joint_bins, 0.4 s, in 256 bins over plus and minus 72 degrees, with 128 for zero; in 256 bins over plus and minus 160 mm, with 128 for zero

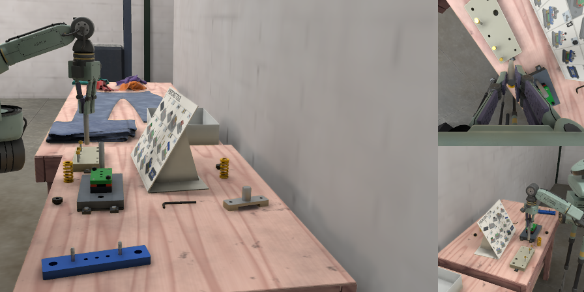R joints -96 112 58 108 -122 -111 119, 538 222 211, 0 1 -100, 60 -80 0, 14. Torso joints 603. Base. Camera -3 -1259 497, 56 79 -25, 82 -58 4

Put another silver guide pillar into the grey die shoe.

134 127 112 145 114 126 98 21 128 128 128 128
